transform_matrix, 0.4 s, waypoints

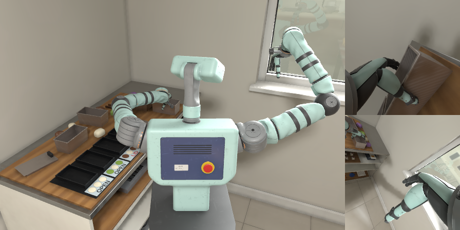R 363 -394 403, 0 0 -100, 100 0 0, 81, tips 13 -10 103, 18 89 104, 3 90 105. L 744 114 64, 43 17 -89, -85 40 -34, 81, tips 12 5 104, 18 -94 101, 4 -92 103. Base. Camera -887 63 849, 88 1 -47, 0 -100 -1
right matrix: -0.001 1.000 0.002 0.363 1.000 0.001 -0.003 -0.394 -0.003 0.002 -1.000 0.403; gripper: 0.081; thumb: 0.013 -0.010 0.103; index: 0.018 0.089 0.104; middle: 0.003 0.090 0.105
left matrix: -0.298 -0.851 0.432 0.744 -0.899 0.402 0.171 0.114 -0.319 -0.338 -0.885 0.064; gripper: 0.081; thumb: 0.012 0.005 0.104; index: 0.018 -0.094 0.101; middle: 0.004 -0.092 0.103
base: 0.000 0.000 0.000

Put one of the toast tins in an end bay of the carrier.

right matrix: -0.002 1.000 0.002 0.364 1.000 0.002 -0.003 -0.394 -0.003 0.002 -1.000 0.403
left matrix: -0.295 -0.851 0.435 0.744 -0.899 0.401 0.174 0.115 -0.323 -0.339 -0.883 0.073; gripper: 0.071; thumb: 0.014 -0.015 0.106; index: 0.017 -0.074 0.106; middle: 0.004 -0.082 0.104
